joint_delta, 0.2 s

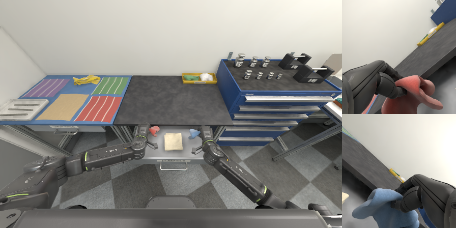R joints -1 36 -37 114 -36 -47 71, 488 -175 856, 54 -1 -84, 84 -1 54, 6, tips 13 26 106, 21 44 106, 7 44 106, -9 36 47, -18 35 42. L joints 36 43 -82 106 -32 -64 99, 517 139 847, 54 0 -84, -84 0 -54, 5, tips 12 -24 106, 22 -41 105, 4 -43 106, -9 -36 47, -18 -35 43. Torso joints 782. Base. Head 0 50. Camera 130 0 1448, 64 0 -77, 0 -100 0

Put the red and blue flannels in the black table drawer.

R506495499487499507502494t501521493i497491496m497490495r500500500l501499501 L500497500492498504503495t503477493i495509497m501509495r500500500l501501501 B500500500
